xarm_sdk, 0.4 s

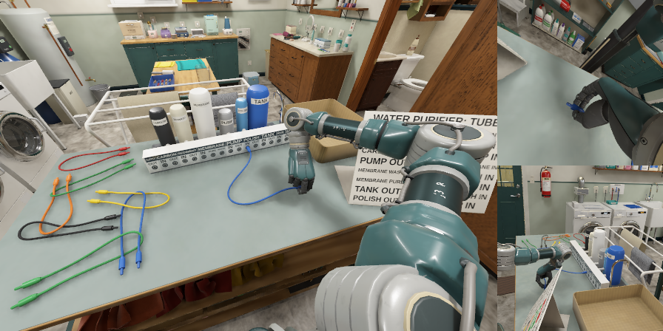R 341 -435 904, 2 -5 -100, -84 55 -4, 8, tips 16 35 124, 23 58 125, 6 59 125, -9 41 57, -21 41 52. Base. Head -36 43. Camera 118 -55 1379, 59 -43 -68, -59 -81 0
arm.set_servo_cartesian([340.6, -435.4, 904.2, -177.7, -1.7, -123.3])
arm.set_gripper_position(74)
arm.move_thumb(15.5, 35.1, 123.9)
arm.move_index(23.4, 58.1, 125.2)
arm.move_middle(5.8, 58.9, 124.5)
arm.move_ring(-9.4, 40.9, 57.1)
arm.move_little(-21.4, 40.8, 52.4)
base.move(0.0, 0.0, 0.0)
head.move(-35.9, 42.9)

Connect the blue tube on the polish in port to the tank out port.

arm.set_servo_cartesian([387.6, -385.5, 913.7, -177.9, -3.0, -94.7])
arm.set_gripper_position(0)
arm.move_thumb(17.5, 53.7, 116.8)
arm.move_index(22.1, 49.4, 122.4)
arm.move_middle(5.8, 50.9, 121.3)
arm.move_ring(-10.2, 42.6, 56.0)
arm.move_little(-21.3, 41.8, 50.7)
base.move(0.1, 0.0, 0.0)
